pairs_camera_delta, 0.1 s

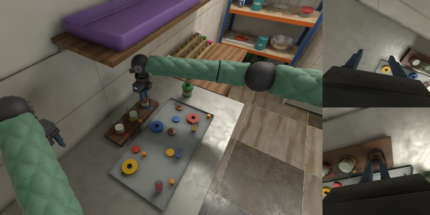R -92 -55 928, 1 69 73, 53 -62 58, 18. L -366 157 571, 0 68 73, 38 -68 63, 75. Base. Camera 725, -1 -69 -73

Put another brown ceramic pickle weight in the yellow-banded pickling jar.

R: position x=+0 y=-5 z=-5 rotation rx=+0.0 ry=-0.1 rz=+0.1 grip=+9 | L: position x=+0 y=+0 z=+0 | base forward=+0 left=+0 turn_left=+0.0
